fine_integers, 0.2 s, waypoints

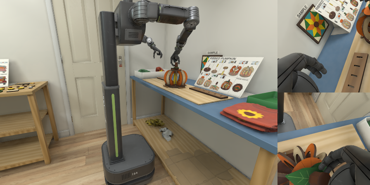R 483 -1 1007, 18 -34 -93, -43 82 -38, 37, tips 13 15 104, 20 64 105, 5 64 105, -9 34 55, -18 33 50. L 483 348 1061, 0 0 -100, -83 56 0, 58, tips 13 -4 105, 20 -74 105, 5 -75 105, -9 -34 55, -18 -33 50. Base. Camera -242 -980 1088, 34 90 -28, 94 -35 -1
48273,-135,100734,-7170,29087,-5734,3673,1288,1470,10400,2047,6410,10511,536,6396,10469,-870,3421,5498,-1825,3321,4978,48278,34813,106070,14807,-27692,35,5774,1258,-417,10453,1956,-7413,10508,496,-7490,10532,-851,-3379,5532,-1803,-3260,4983,0,0,0

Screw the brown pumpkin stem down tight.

48126,-220,100742,-19289,21000,-4114,3585,1306,1526,10402,2044,6351,10513,535,6401,10465,-891,3422,5477,-1843,3332,4879,48276,34821,106054,14789,-27632,-47,5779,1264,-340,10474,1950,-7395,10503,494,-7487,10535,-860,-3383,5453,-1760,-3250,4916,0,19,3
